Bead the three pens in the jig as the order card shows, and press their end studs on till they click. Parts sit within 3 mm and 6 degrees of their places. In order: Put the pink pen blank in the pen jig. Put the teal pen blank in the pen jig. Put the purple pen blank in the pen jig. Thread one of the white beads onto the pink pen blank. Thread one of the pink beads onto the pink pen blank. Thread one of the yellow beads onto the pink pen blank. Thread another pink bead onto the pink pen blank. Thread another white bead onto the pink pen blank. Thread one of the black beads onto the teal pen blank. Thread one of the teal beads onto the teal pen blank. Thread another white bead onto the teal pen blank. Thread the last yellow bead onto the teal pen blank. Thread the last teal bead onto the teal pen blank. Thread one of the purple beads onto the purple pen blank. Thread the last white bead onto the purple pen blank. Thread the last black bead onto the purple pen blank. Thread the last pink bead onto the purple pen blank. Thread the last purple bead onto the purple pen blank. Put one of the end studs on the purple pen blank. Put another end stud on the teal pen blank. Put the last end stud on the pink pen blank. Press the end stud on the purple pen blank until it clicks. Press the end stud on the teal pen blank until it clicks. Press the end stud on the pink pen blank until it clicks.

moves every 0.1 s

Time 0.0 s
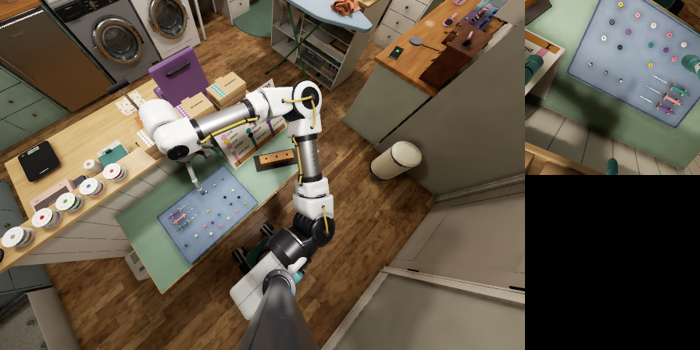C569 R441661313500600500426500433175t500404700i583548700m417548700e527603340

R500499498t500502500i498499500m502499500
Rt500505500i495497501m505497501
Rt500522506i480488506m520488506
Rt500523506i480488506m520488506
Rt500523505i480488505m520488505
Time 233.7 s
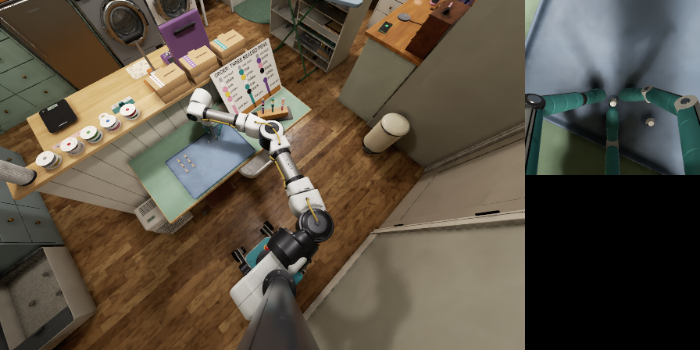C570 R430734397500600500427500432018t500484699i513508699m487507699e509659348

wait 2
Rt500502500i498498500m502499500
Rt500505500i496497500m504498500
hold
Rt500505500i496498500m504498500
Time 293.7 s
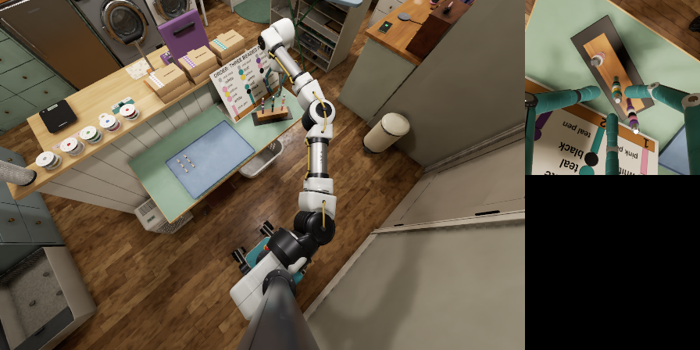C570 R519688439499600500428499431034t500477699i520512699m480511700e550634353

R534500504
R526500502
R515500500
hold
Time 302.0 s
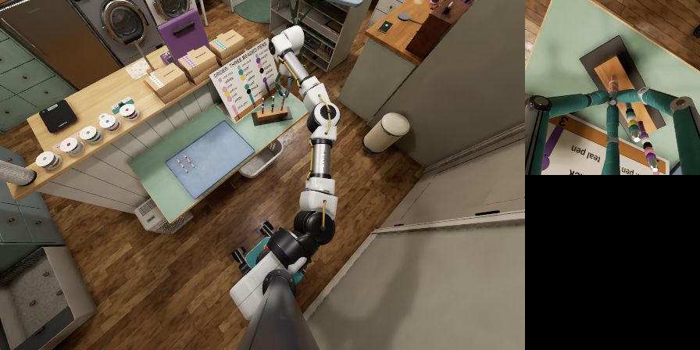C570 R528697441499600500428499431009t500489700i510506700m491506701e555638352

Rt500505497i493496497m508495496
hold
Ri493496497
hold
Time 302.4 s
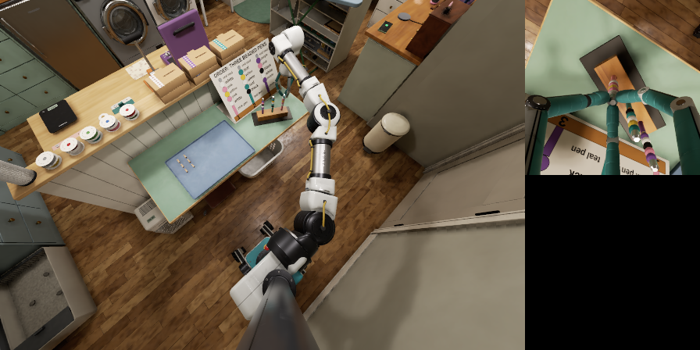C570 R528697441499600500428499431008t500489699i510506699m491505700e555638352

hold
hold
R499498495
R498498494
R497498493
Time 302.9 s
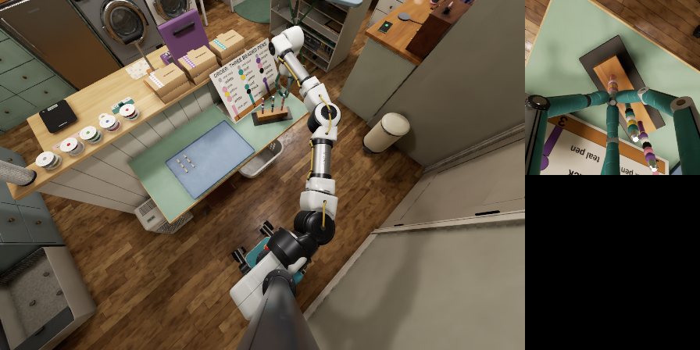C570 R528697441499600500428499431008t500489699i510506699m491505700e556638352

R497498494
R498498495
hold
hold
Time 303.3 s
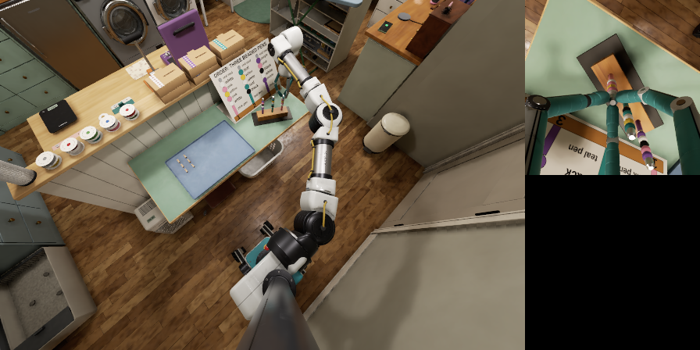C570 R527697440499600500428499431008t500489699i510506699m491505700e557638352

R501498498
R501499499
R501499499
R501499499
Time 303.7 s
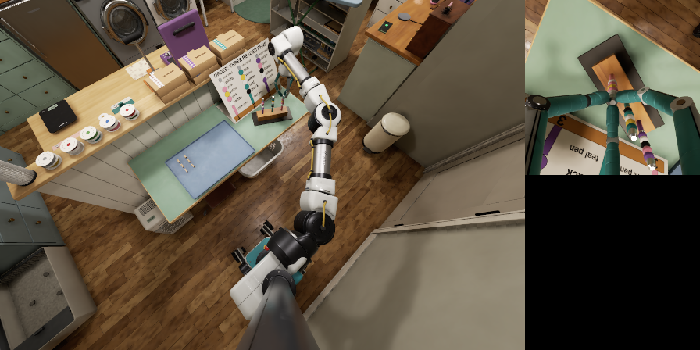C570 R528697440499600500428499431008t500489699i510506699m491505700e556638352

R501498498
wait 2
Rt500504499i495497498m506496498
R500498497t500501499i498499499m502499499
Rt500499500i501500500m499500500
Rt500499500i501501500m499501500
Rt500498500i502501500m498501500
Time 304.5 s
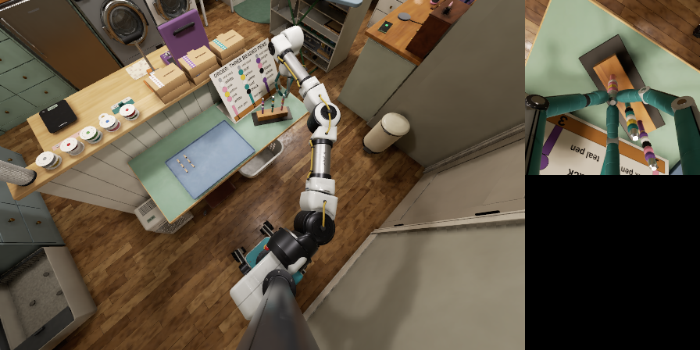C570 R528697441499600500428499431012t500488699i511507699m490506700e555638352

Rt500497500i502501500m498501500
Rt500494500i505503500m494503500
Rt500494500i506503500m493504500
Rt500495500
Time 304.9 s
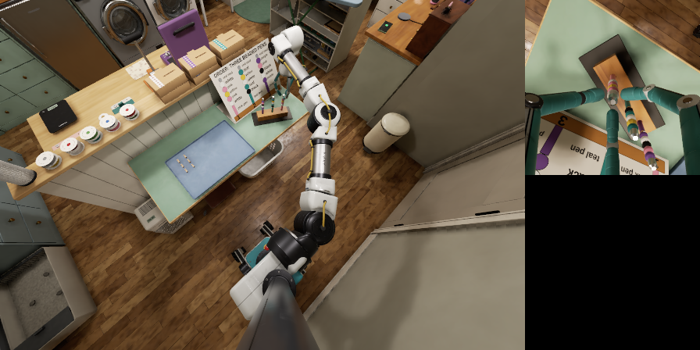C570 R528697441499600500428499431025t500481699i516509699m484509700e555638352

hold
hold
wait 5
R500489497t500494500i505503500m495503499
R500478496t500488500i510506500m490506499
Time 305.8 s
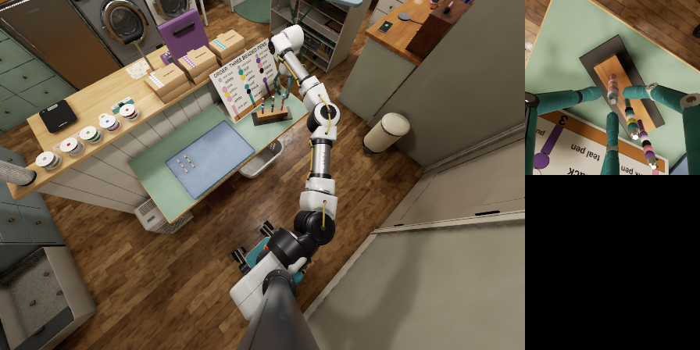C570 R528695441499600500428499431034t500476699i520512699m480512699e555638352

R499468492t500485500i513508500m487507500
R498463486
R496465473
R494468461
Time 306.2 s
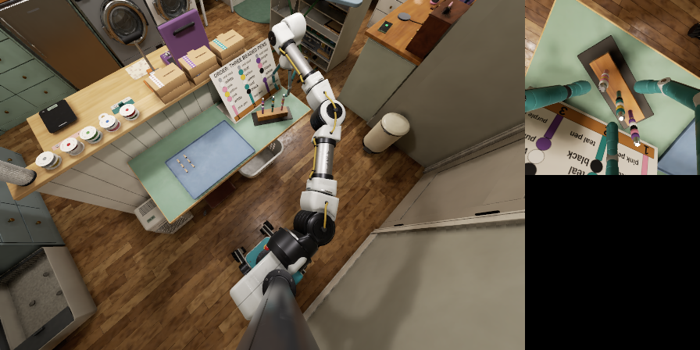C570 R527683435499600500428500431059t500464699i531518699m469518700e558634351

R493472452
R493473450e537498489
R493477456
R494482466
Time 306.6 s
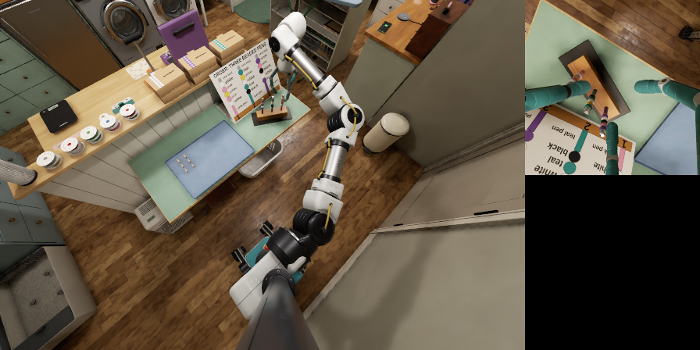C570 R524675420500600501428500431060t500464699i532518699m469518700e573634348

R496490479
hold
hold
hold
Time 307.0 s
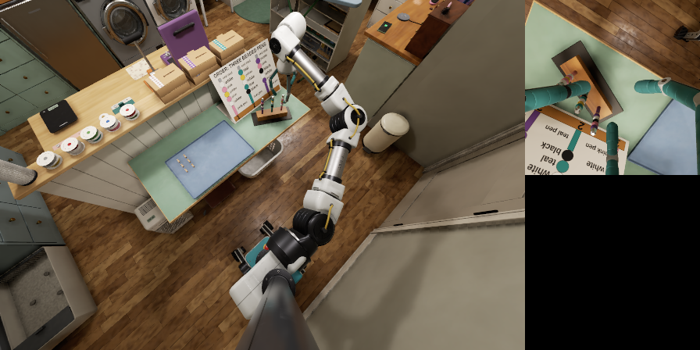C570 R523673417499600500428500431060t500464699i532518699m469518700e575634347

R500498498500500500500
hold
hold
hold
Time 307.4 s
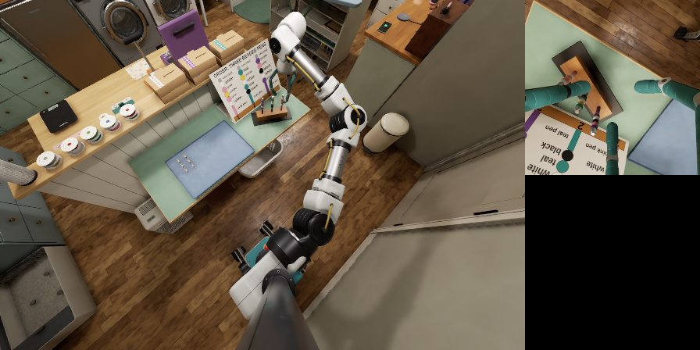C570 R523673417500600500428500431060t500464699i532518699m469518700e575634347

hold
hold
hold
hold
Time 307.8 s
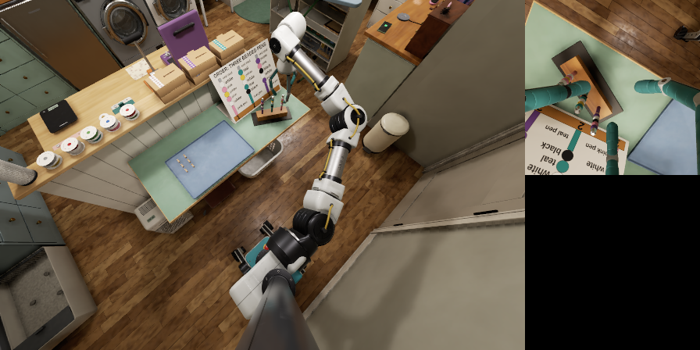C570 R523673417500600500428500431060t500464699i532518699m469518700e575634347

done
